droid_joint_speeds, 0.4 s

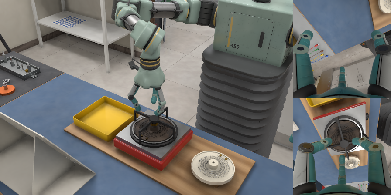R joints 103 29 -97 88 -114 110 69, 541 -144 170, 0 0 -100, -70 71 0, 57, tips 0 -37 147, 32 18 147, -32 18 147. L joints 110 52 -95 82 -125 128 -104, 528 369 239, 0 0 -100, 0 -100 0, 142, tips 0 82 147, 71 -41 147, -71 -41 147. Torso joints 355. Base. Camera 1244 338 779, -68 -48 -56, -57 82 0

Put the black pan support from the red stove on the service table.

[-0.12, -0.03, 0.00, 0.02, -0.05, -0.09, 0.11, 0.59, 0.000, 0.000, 0.000, 0.000, 0.000, 0.000, 0.000, 0.000, 0.000, 0.00, 0.00, 0.00, 0.00, 0.00, 0.00, 0.00, 0.00, 0.000, 0.000, 0.000, 0.000, 0.000, 0.000, 0.000, 0.000, 0.000, 0.000, 0.000, 0.000, 0.000]
